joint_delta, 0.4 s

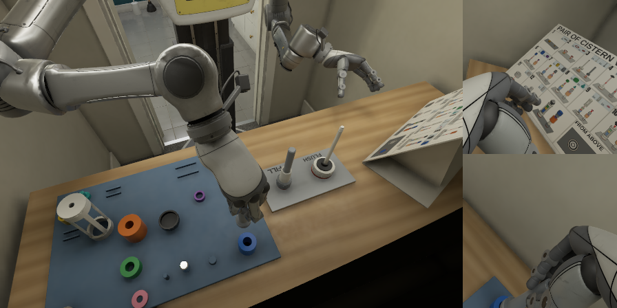R joints 58 48 -63 114 41 -74 63, 662 -117 208, 0 0 -100, 97 25 0, 7, tips 16 37 134, 25 55 134, 7 64 136, -11 47 60. L joints -32 18 -20 132 -54 -60 141, 399 361 133, 89 -6 -46, -7 -100 0, 104, tips 9 10 133, 25 -112 135, 6 -113 135, -11 -113 131. Torso joints 786. Base. Camera 845 -191 600, -59 18 -79, 33 94 -3

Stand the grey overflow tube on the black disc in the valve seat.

R559373464486477418571493t500521493i498494497m499486493r500500500 L500501500503501499499500i500500500m500500500 T499 B500500500
